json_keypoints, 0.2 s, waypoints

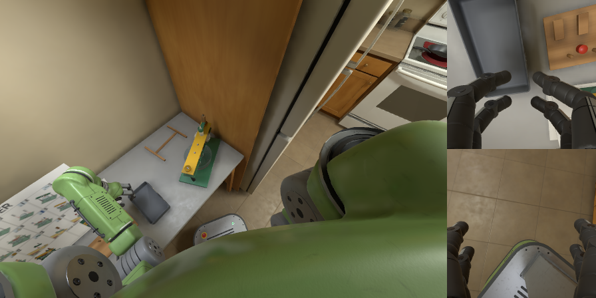R -172 -260 566, -40 -25 -88, -64 76 8, 126, tips 18 -74 147, 18 74 147, -18 74 147, -18 -74 147. L 376 345 969, 1 -2 -100, -32 95 -2, 25, tips 19 21 146, 18 -21 147, -18 -21 147, -18 21 146. Base. Head -20 60. Camera 93 -22 1661, 47 -17 -87, -34 -94 0
{"right": {"points": [-124.0, -230.0, 671.7, -125.2, -315.4, 560.2, -219.3, -204.2, 571.8], "thumb": [18.4, -73.9, 146.7], "index": [18.4, 73.7, 146.7], "middle": [-18.4, 73.7, 146.7], "ring": [-18.4, -73.7, 146.7]}, "left": {"points": [375.7, 347.1, 1089.0, 369.2, 366.3, 968.6, 383.6, 323.2, 969.5], "thumb": [18.5, 20.8, 146.4], "index": [18.4, -20.7, 146.6], "middle": [-18.4, -20.5, 146.6], "ring": [-18.4, 20.8, 146.4]}, "base": [0.0, 0.0, 0.000], "head": [-0.348, 1.048]}

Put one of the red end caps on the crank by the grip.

{"right": {"points": [-123.7, -230.2, 671.7, -124.9, -315.6, 560.2, -219.1, -204.4, 571.8], "index": [18.4, 73.6, 146.7], "middle": [-18.4, 73.6, 146.7], "ring": [-18.4, -73.6, 146.7]}, "left": {"points": [355.2, 387.6, 1073.2, 343.5, 405.6, 952.9, 368.4, 367.5, 953.5], "thumb": [18.5, 21.0, 146.4], "index": [18.4, -21.0, 146.7], "middle": [-18.4, -20.9, 146.7], "ring": [-18.4, 21.1, 146.4]}}
